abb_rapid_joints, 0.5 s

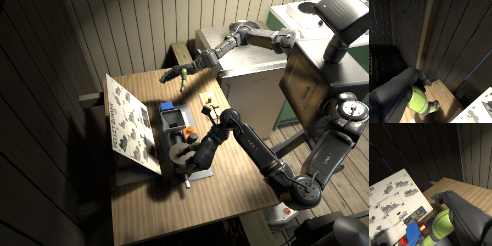R joints 49 61 -57 112 20 -49 131, 592 -242 163, 59 61 -53, 71 -70 -2, 96, tips 15 -16 121, 21 110 122, 4 110 123, -12 110 120, -28 108 100. L joints 75 42 -69 108 21 -100 146, 612 242 247, 76 -17 -62, -20 -98 1, 26, tips 15 -18 125, 15 -75 125, 6 -43 74, -10 -40 66, -22 -39 60. Torso joints 463. Base. Camera 651 668 970, -8 -63 -77, -99 14 0
T_ROB_R: MoveAbsJ [49.2,60.8,-57.5,112.2,19.5,-49.0,130.9], vmax, fine, tool0;
T_ROB_R: g_MoveTo 96.0;
T_ROB_R: Set_thumb [14.9,-15.8,121.3];
T_ROB_R: Set_index [21.4,109.5,122.3];
T_ROB_R: Set_middle [3.8,109.7,123.3];
T_ROB_R: Set_ring [-12.5,110.1,120.1];
T_ROB_R: Set_little [-28.0,107.9,99.9];
T_ROB_L: MoveAbsJ [75.0,42.2,-69.1,107.7,21.5,-100.5,145.6], vmax, fine, tool0;
T_ROB_L: g_MoveTo 25.9;
T_ROB_L: Set_thumb [14.8,-18.4,124.7];
T_ROB_L: Set_index [15.2,-75.5,125.2];
T_ROB_L: Set_middle [6.0,-43.2,74.2];
T_ROB_L: Set_ring [-9.8,-40.3,66.0];
T_ROB_L: Set_little [-21.6,-39.1,59.9];
Set_torso [463.3];
Set_base [0.0,0.0,0.0];

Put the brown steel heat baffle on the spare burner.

T_ROB_R: Set_thumb [14.8,-16.2,121.6];
T_ROB_R: Set_index [20.7,109.9,122.1];
T_ROB_R: Set_middle [3.9,109.8,123.3];
T_ROB_R: Set_ring [-12.4,110.2,120.0];
T_ROB_R: Set_little [-27.8,107.9,99.2];
T_ROB_L: MoveAbsJ [75.2,42.8,-68.5,106.5,21.2,-100.2,145.2], vmax, fine, tool0;
T_ROB_L: Set_thumb [14.9,-18.5,124.7];
T_ROB_L: Set_index [15.2,-75.5,125.1];
T_ROB_L: Set_middle [5.9,-43.4,73.7];
T_ROB_L: Set_ring [-9.9,-40.1,65.7];
T_ROB_L: Set_little [-21.4,-39.1,59.9];
